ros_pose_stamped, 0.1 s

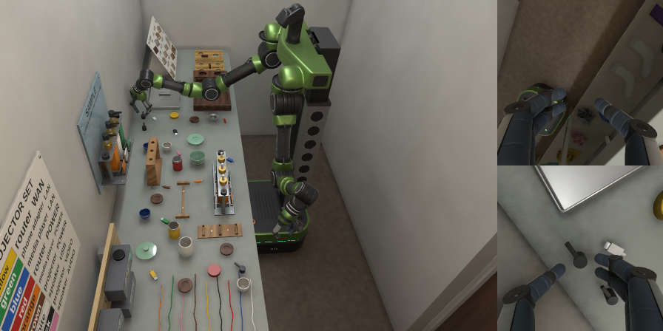R 788 -196 46, -5 2 -100, -92 40 5, 42, tips 0 -30 145, 12 29 146, -12 29 147. L 117 658 12, 0 0 -100, 91 42 0, 42, tips 0 30 146, 12 -29 146, -12 -29 147. Base. Camera 455 1545 1288, -13 -71 -69, -99 11 7
right_pose: {position: {x: 0.7875, y: -0.1962, z: 0.0457}, orientation: {x: 0.549, y: -0.835, z: -0.020, w: 0.016}}
right_gripper: {position: 0.0422}
right_thumb: {thumb_x: 0.0000, thumb_y: -0.0302, thumb_z: 0.1454}
right_index: {index_x: 0.0115, index_y: 0.0293, index_z: 0.1462}
right_middle: {middle_x: -0.0115, middle_y: 0.0289, middle_z: 0.1472}
left_pose: {position: {x: 0.1171, y: 0.6576, z: 0.0125}, orientation: {x: 0.538, y: 0.843, z: 0.000, w: 0.002}}
left_gripper: {position: 0.0416}
left_thumb: {thumb_x: 0.0000, thumb_y: 0.0299, thumb_z: 0.1458}
left_index: {index_x: 0.0115, index_y: -0.0290, index_z: 0.1463}
left_middle: {middle_x: -0.0115, middle_y: -0.0286, middle_z: 0.1469}
base: {forward: 0.0000, left: 0.0000, turn_left: 0.000}

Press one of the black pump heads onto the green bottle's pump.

right_pose: {position: {x: 0.7868, y: -0.1961, z: 0.0259}, orientation: {x: 0.549, y: -0.836, z: -0.020, w: 0.016}}
right_gripper: {position: 0.0425}
right_thumb: {thumb_x: 0.0000, thumb_y: -0.0310, thumb_z: 0.1452}
right_index: {index_x: 0.0115, index_y: 0.0297, index_z: 0.1461}
right_middle: {middle_x: -0.0115, middle_y: 0.0295, middle_z: 0.1471}
left_pose: {position: {x: 0.1172, y: 0.6577, z: 0.0123}, orientation: {x: 0.538, y: 0.843, z: 0.000, w: 0.002}}
left_gripper: {position: 0.0415}
left_index: {index_x: 0.0115, index_y: -0.0287, index_z: 0.1462}
left_middle: {middle_x: -0.0115, middle_y: -0.0285, middle_z: 0.1469}
base: {forward: 0.0000, left: 0.0002, turn_left: 0.000}
